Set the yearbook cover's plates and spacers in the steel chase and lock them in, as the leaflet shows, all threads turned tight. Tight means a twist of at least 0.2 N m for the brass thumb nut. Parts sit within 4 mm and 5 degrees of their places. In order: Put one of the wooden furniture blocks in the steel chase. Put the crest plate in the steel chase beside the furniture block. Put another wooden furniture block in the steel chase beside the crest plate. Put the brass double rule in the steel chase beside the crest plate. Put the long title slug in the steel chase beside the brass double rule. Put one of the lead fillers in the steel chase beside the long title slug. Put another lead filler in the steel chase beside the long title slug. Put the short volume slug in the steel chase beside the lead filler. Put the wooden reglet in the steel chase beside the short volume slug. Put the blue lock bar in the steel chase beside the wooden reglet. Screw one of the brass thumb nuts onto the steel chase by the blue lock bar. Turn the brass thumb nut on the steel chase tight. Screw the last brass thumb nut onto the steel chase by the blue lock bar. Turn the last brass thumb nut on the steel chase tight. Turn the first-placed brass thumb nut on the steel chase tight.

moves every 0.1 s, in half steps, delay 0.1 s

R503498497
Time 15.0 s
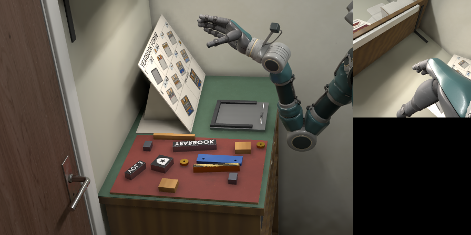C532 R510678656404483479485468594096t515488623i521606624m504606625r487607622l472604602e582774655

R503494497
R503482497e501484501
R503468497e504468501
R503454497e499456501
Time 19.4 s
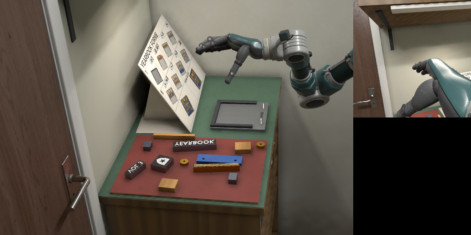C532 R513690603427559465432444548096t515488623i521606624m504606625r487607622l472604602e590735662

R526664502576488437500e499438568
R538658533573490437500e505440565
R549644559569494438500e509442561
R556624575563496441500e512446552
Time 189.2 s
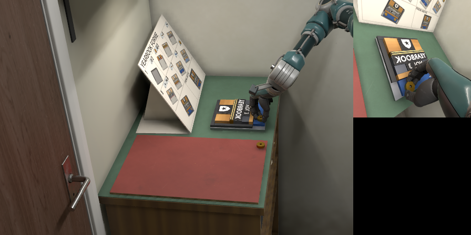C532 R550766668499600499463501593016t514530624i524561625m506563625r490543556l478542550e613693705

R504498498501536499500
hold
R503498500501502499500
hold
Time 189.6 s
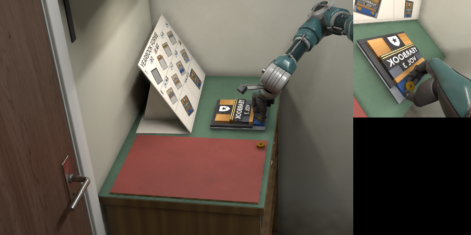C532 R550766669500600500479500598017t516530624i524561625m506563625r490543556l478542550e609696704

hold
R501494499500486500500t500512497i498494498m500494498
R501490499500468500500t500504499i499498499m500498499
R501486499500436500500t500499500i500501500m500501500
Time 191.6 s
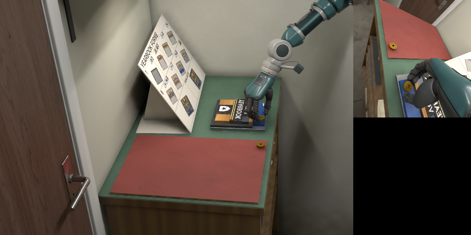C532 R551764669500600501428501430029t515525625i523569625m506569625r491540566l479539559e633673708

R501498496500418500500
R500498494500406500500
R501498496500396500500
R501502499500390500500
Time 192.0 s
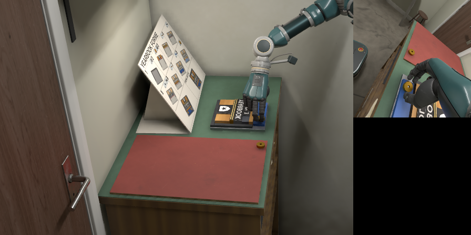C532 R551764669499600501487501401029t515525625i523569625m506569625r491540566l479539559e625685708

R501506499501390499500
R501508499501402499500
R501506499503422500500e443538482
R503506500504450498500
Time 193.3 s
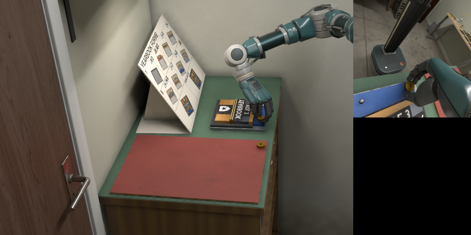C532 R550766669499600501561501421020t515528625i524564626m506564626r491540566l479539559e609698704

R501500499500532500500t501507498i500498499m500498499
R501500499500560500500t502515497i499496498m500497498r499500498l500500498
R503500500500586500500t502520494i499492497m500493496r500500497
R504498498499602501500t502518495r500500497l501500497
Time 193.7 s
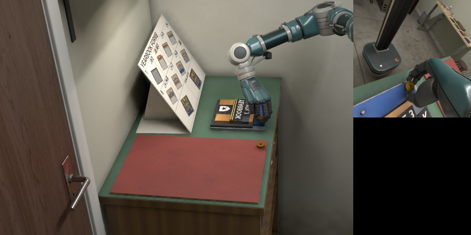C532 R550766669500600501532501405018t514530624i524563625m506563625r490540564l479539558e617693706

R504498496500608503500t503517495r500500497
R503498497501604501500r500500497l501501498
R503498497499598501500r500500497l500500498
R503498497499588501500
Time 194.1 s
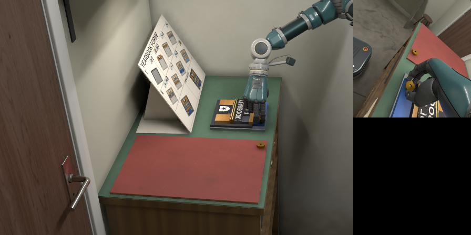C532 R551767669501600502458502409018t514531624i524563625m506564625r490540561l479540555e630678708

R503498497499566501500t504517495i498492498m499492497r500501497l500500498
R501498496500548500500
R501498496501542501500
R501498496501540501500t503516495i499491497r499501498l500501498
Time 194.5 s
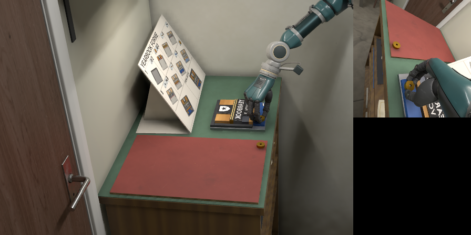C532 R551766669501600501421501438017t515531624i524564625m506563625r490541558l479540553e633672708

R501498496500540500500
R501500496500542500500e513502501
R503500497499542501500r500502499l500501499
R503500497499542501500
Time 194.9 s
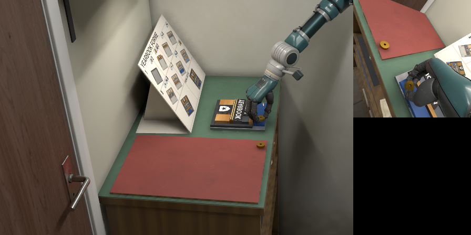C532 R551766669501600501407501464017t515531624i524563625m506563625r490542556l478541551e635671708

R501500496500544500500e507518501
R501500496501546499500
R500500497500560500500
R500500497500576500500
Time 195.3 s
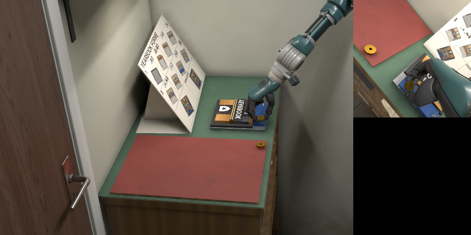C532 R551766669501600500400501496017t515531624i524563625m506563625r490543555l478542551e635675708

R500500497500588500500
R500500497500598500500
R499498499501606499500
R499500499501608499500
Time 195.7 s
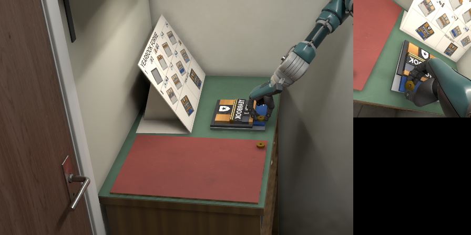C532 R550766668500600499419501559017t515531624i524563625m506563625r490543555l478542551e624686708

R499500499501600499500e419562481
R499498499501582499500
R499498499501556499500
R501498499501526499500
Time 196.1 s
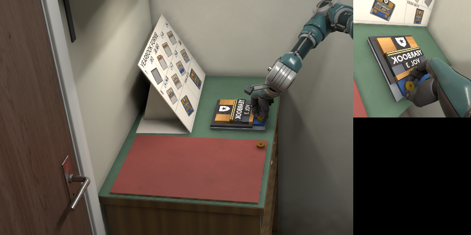C532 R550766668499600499472501596017t514530624i524563625m505562625r490543555l478542551e610696704

hold
hold
R500494500501488499500t503514496i498494498m500495497
R500490500501468499500t501505499i499498499m500498499
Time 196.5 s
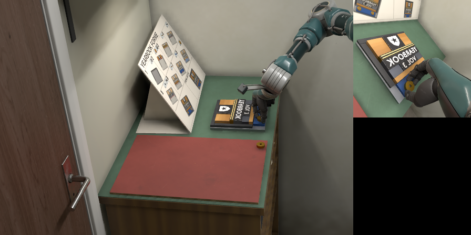C532 R550766668500600500478500597017t514530624i524563625m505562625r490543555l478542551e610696704

R500486500500436500500t500499500i501500500m500501500
R501486499500406500500i501501500
R504492498500392500500t500499499i500502500m500503500
R504498498500390497500t500498500i500503500m500503500
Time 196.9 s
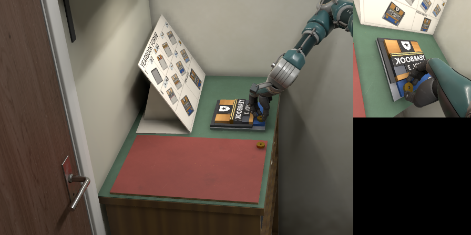C532 R550764669500600500432500573019t515529624i524563625m505563625r490543555l478542551e624685708

R506498497499390499500t500496500i500504500m500505500r500498504l500499504
R503498497499394499500l500499503
R501498499499416501500m501503500r500498507l501498506
R501498499499438501500i500501500r500500504l501499503
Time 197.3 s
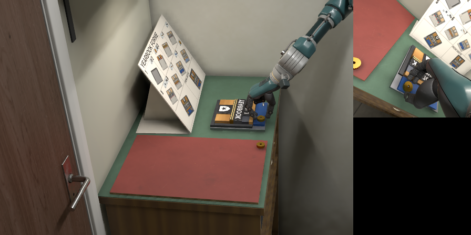C532 R550764668502600501400502505028t514525624i524568625m506568625r490541559l478541554e635674708

R501498499499450501500r500500502l500500503e503476497
R501498499499454501500r500500502l500500502
R501500499500456500500l501499502
R499498499500456500500r500500502l501500501
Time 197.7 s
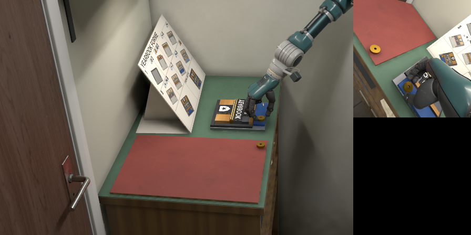C532 R551764669501600501405501468029t514525624i524568625m506569625r490541564l478540558e635670707

R500500497500458500500r500500502l500500501
R501500496501458501500l500500501
R503500497500458500500
R503498497500454500500
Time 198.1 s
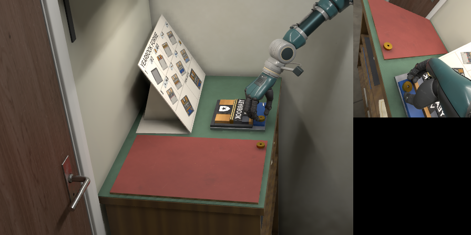C532 R551764669500600501420501441029t514525624i524568625m506569625r490541566l479539560e634671708

R501498496500438500500
R501498496500420500500
R501498496499406501500
R501500496500396500500
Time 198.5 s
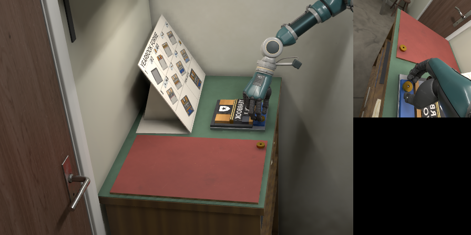C532 R551764669500600501458501409029t514525624i524568625m506569625r490541566l479539560e628680708

R500502497501392499500
R501506499501390499500
R503508500501400499500
R503508500501420499500
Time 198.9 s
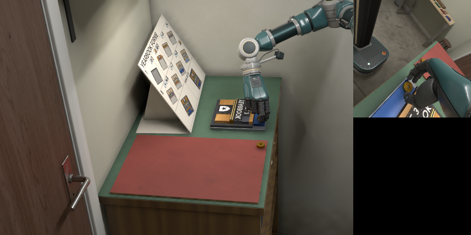C532 R550765669498600500535500406029t514525624i524568625m506569625r490541566l479539560e614696705

R503506500503448497500
R501504499504476498500
R501500499503494500500
hold
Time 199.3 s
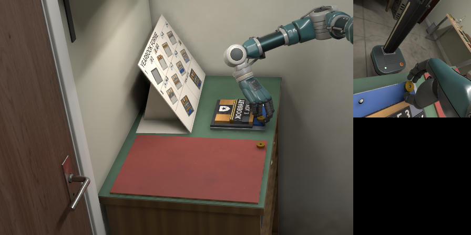C532 R550766669499600501562501422029t515525624i524568625m506569625r490541566l479539560e609700703

hold
R501502499500502500500t500504500i500497500m500496500
hold
R501500499500504500500t500504500i500497500m500496500
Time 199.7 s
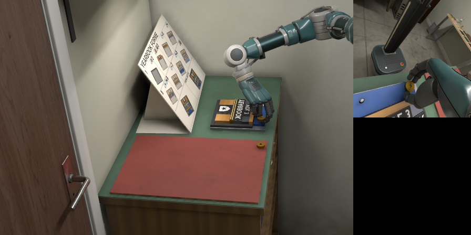C532 R550766669499600500562501421023t515528624i524566625m506566625r490541566l479539560e609700703

R501498499500506500500t500503500i500497500m500496500
R501500499500522500500t500503500i500497500m500498500
R501500499500542500500t500499500i499496500m500501500
R501500499500570500500t501503499i499500500m500498499
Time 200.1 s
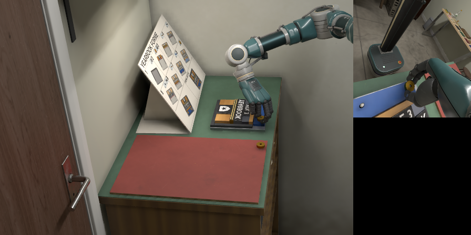C532 R550767669500600500548500412020t514529624i524564625m506565625r490541566l479539560e612698704

R501500499501594501500t502510497i499497499m500495498r500500498l500500498
R503498497501606501500t502513497i499495498m500494498r500500497l501500497
R500498497500608503500t503513497i498493498m499493498r500500497
R501498499499602501500t503514496m499492497r500500497l501501497
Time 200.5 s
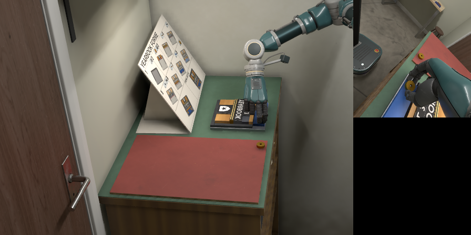C532 R551767669500600501476501403018t515530624i524564625m506564625r490541563l479539557e626685708

R501498499499596501500t502515495r500500497
R501498499501578501500t502516495i499492498m500492497r500500497l500500498
R503498497501556501500t501512497i499494498m500494498r500500497l500500498
R500498497501544501500t501510498i499494499l500500498e510482498
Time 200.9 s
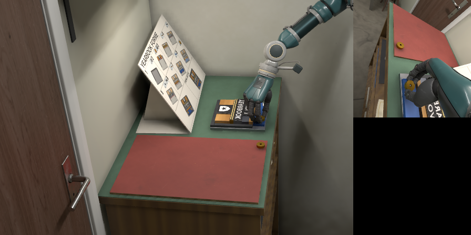C532 R551767669501600501427501432018t515531624i524564625m506564625r490541559l479540554e632673708

R500498497500542500500m500494498r500501497l500501498
R501498499499542501500t501511497i499495499m500495498l500501498
R503500497500540500500i499494498
R503500497500540500500r499501499l500501499e511504500
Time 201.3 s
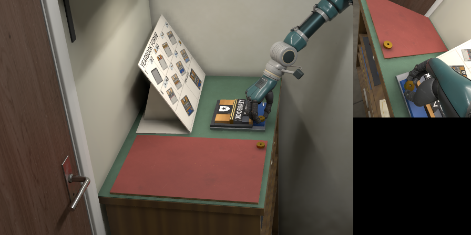C532 R551767669501600500410501456018t514531624i524564625m507564625r490541557l478541552e633670708

R501500499500542500500t502513496m499493498
R501500499500544500500t502515495i499493498m499492497r500502499
R501502499501544499500t503516495
R501502499501550499500e500520503
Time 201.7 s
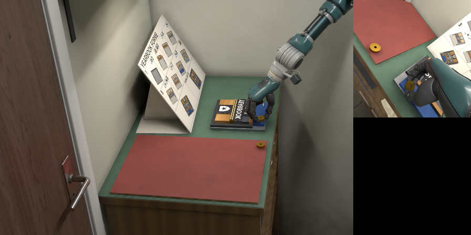C532 R551766669501600500401501485017t514531624i524564625m507563625r490543556l478542551e635672708

R501502499500568500500
R499502499500586500500
R499500499500598500500
R499500499500604500500
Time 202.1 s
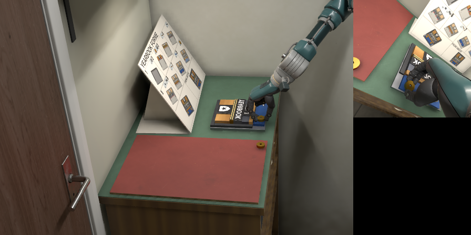C532 R551766668500600499409500543017t515531624i524564625m506563625r490543556l478542551e629680708

R499500499501608499500
R499500499501606499500
R499500499501590499500e426556480
R500500500501570499500
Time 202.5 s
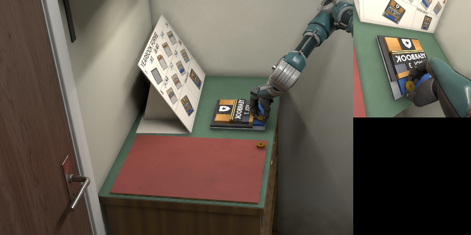C532 R550766668500600499462500592017t514530624i524563625m506562624r490543556l478542551e614695705

R500500500501540499500
R500500500500516497500
hold
R501500499500500500500
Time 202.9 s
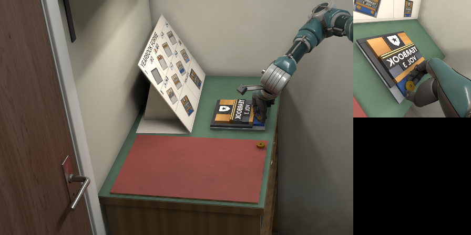C532 R550766668500600500479500598017t514530624i524563625m506562624r490543556l478542551e609698704

hold
hold
R500494500499486499500t502513496i499495498m500495498
R500490500499468499500t501505499i500498500m500498500
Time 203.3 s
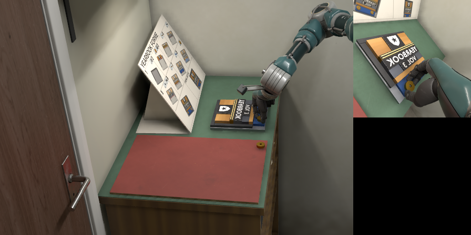C532 R550766668500600500476500597017t515530624i524563625m506562625r490543556l478542551e610697704

R500486500500434500500t499500500i500501500m500501500
R501486499500404500500t499499500m500502500
R503490497500390500500i500502500m500502500
R503496497500388500500t500498500i500503500m500503500
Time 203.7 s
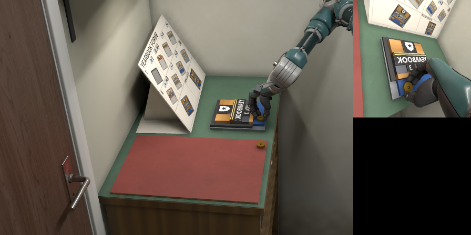C532 R550764669501600500425500566021t514528624i524564625m506564625r490543556l478542551e624685708

R503498497499388499500t500497500i500504500m500503500
R504498496497392500500m500503500r500498504l501498502
R501496496499414501500r500499503l501497503
R500496497497438503500m500502500r500498507l500498505e510468495
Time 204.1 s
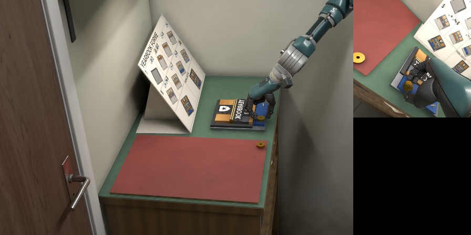C532 R551764669502600501400502498027t514525624i524568625m506567625r490542559l479540553e635674708

R500498497499448501500r500500504
R500498497499452501500r499500504l500499503e493472499
R499496499499454501500l501500502
R500500497500456500500r500500502l501500502
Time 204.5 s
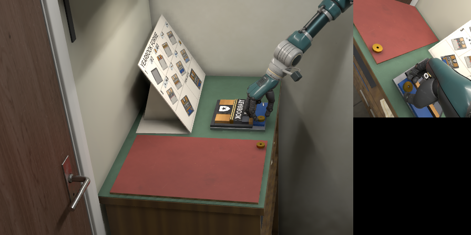C532 R551765669501600501407501463028t514525624i524568625m506569625r490541564l479538557e634669707

R500502497500458500500
R501502496500460500500r500499501l500500501
R501502496499460501500t501500500r500499501l500500501
R501502496499460501500
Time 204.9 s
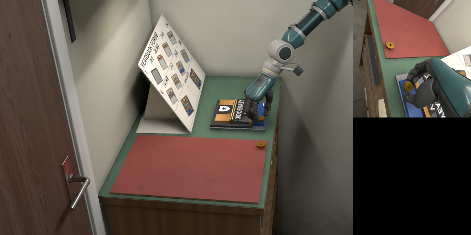C532 R551765669501600501422501437028t515525624i524568625m506569625r490541565l479539559e632670708

R501504496500454500500
R501506496500446500500
R501504496500456500500
R500502497500478500500
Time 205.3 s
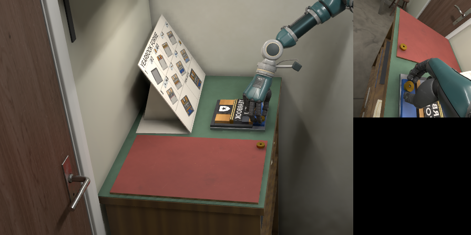C532 R550766669500600501447501415028t515525624i524568625m506569625r490540566l479539559e630677708

hold
hold
R503498497t500501500
R503500497500502500500t500505500i500496500m500496500
R504500498
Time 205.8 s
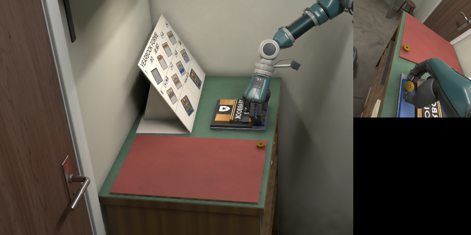C532 R550767669500600501449501414027t515526624i524568625m506569625r490540566l479539559e630678708

R504500498500504500500t500505500i499496500m500496500
R503500497500506500500t500499499i499496500m500496500
R503500497500520500500i499500500m500496500
R503500497500534500500t501505499i500499500m500500499
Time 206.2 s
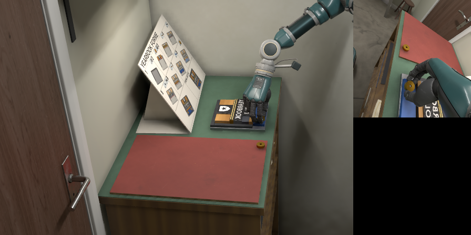C532 R551767669500600500446500416021t515528624i524564625m506564625r490540566l479539559e630676708

R503500497501540501500t501512498i500496499m500497499r500500498l500501498
R501500499501540501500t502518496i499493498m500494497r500500497l501500497
R501500499500538500500t501515496m500493497r500500497l501501497
R500500497500538500500t501510497i499495498r500500497l501501497
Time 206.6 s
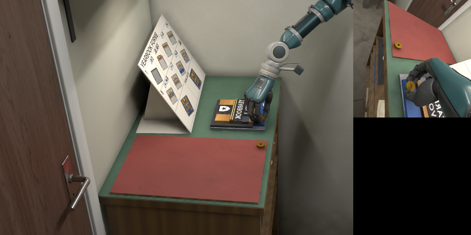C532 R551767669500600500424501435017t515531624i524563625m506565625r490541563l479539557e632671708

R500500497500538500500t502511497i499494498r500500497
R500500497500538500500m499493498r500500497l500500498
R501500499500538500500i499495499r500500497l500500498
R501500499500538500500t502513496i499494498m499494498l500500498
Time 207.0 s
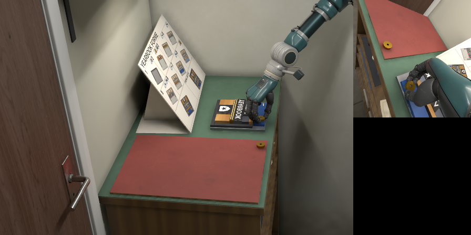C532 R551767668501600500409500458017t514531624i524563625m507564625r490541560l479540554e633669707

R500500500501540499500t503515496r500501498l500501498
R500502500501540499500t503516495i499493498m499493498r500501498
R500502500501544499500l500501499
R500502500500552500500r499501499l500501499
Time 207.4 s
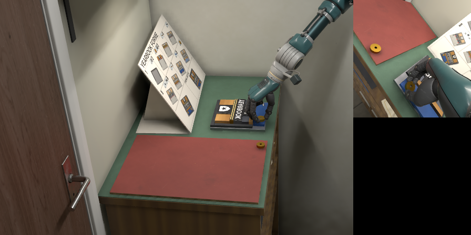C532 R551766668500600500401500485017t514531624i524562625m506564625r490541557l479541552e634671708

R499502501500560500500
R500502500501564499500
R500500500501564499500
R500500500501558499500m500492497r500501499
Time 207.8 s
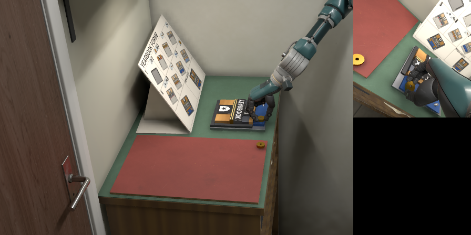C532 R551766668500600500404500528017t515531624i524562625m506564625r490542556l478542551e630678708

R501500501501540499500
hold
hold
R501498501t503515496i499495498m499492497
